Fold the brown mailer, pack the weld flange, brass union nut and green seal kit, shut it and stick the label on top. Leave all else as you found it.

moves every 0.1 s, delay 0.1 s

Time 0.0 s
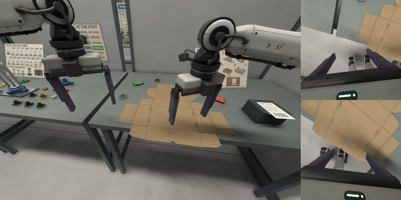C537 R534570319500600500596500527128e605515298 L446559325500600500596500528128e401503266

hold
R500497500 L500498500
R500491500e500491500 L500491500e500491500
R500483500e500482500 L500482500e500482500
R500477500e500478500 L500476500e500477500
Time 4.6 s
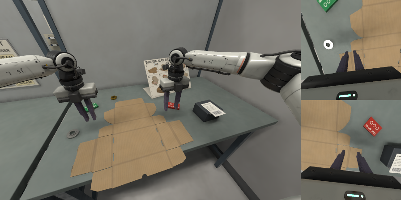C537 R526592359500600498596500527048e584524313 L426592338500600500596500527010e395522269

R495544522502500501465 L493543505
R498537508 L498534502
R500521501 L500518500
hold
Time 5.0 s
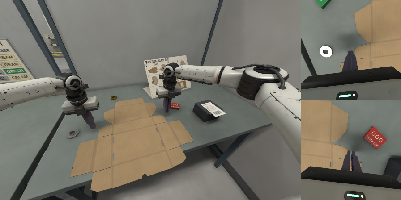C537 R523610369500600499596500527006e576533317 L422610340500600500596500527000e395530271

R500500500 L500500500500500500500
R500500500
hold
hold
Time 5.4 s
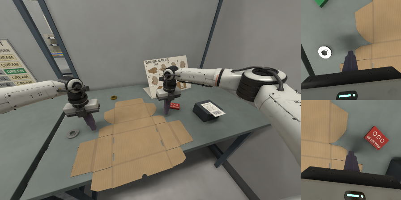C537 R523612369500600500596500527000e576534317 L421612340500600500596500527000e395531271

R500506499 L500506499
R499513498 L499512499
R500516499 L499515500
R500513500 L500513500
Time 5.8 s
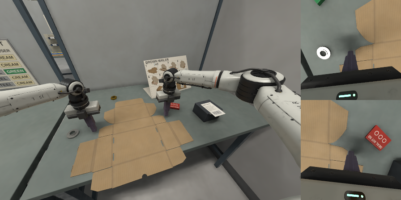C537 R523616369500600500596500527000e576535317 L421615340500600500596500527000e395532271

R500507500 L500508500
L500503500
hold
hold
R499501500 L501501502
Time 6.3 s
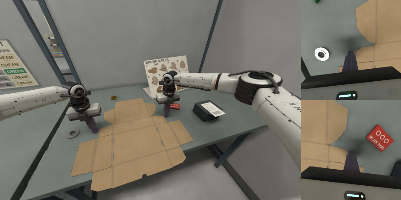C537 R523618369500600500596500527000e576536317 L421618340500600500596500527000e395534272

R497500501 L502500503
R495500500 L504500503
R494500499 L504500502
R495500499 L505500502
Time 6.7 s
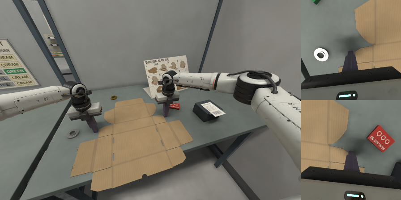C537 R522618369500600500596500527000e575536317 L422618341500600500596500527000e396534272

R496499499 L504499502
R496494499 L504494501
R495488498499500501500 L505488501501501498500
R493483498497500508500 L508482502503501492500
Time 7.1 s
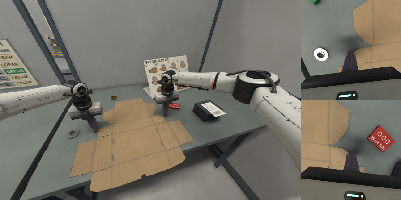C537 R522617369501600500596499527000e575536317 L423617341499600500596501527000e397534273

R489480497495500516500 L512479503504500484500
R483478495493500525500e523503494 L518478505507500476500
R481480494492499529500 L520481505509500471500
R493497498493499527500 L508498502508501473500
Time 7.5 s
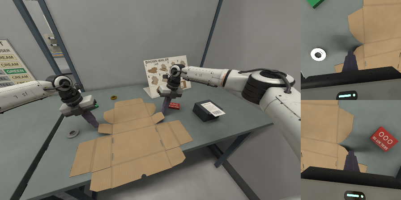C536 R518607368475597493593526526000e581535316 L426607343524597508593474526000e390533268

R509516502493500521500 L492516497506501478500
R514525504493503516500 L486525495504500483500e485526481
R509522503494505512500 L491523497503500488500e493521488
R497511499498501507500 L504512501502500493500e499510496
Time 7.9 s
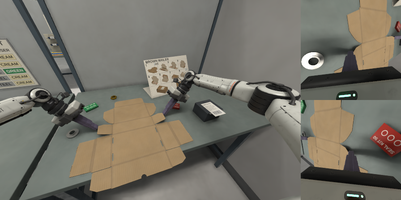C537 R521613369448584485582554520000e589545312 L424613341552584514581446523000e381544258

R484501496502497503500 L516501505e504503504
R475489493 L524488507e506494508
R473481492501499499500 L528481508500500501500
R473480492501499497500 L528480508499500503500
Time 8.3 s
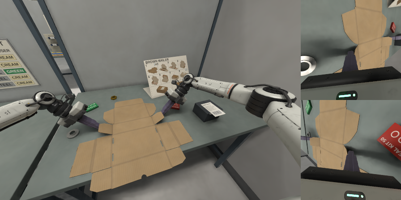C537 R513612367445582485579558522000e588547312 L431612344555582515579443522000e382546259

R472483492502500495500 L528483508498500505500
R468489490502500493500 L532489509498500507500
R465496489502500492500 L536496510498500508500
R466507490502500492500 L534507510498500508500
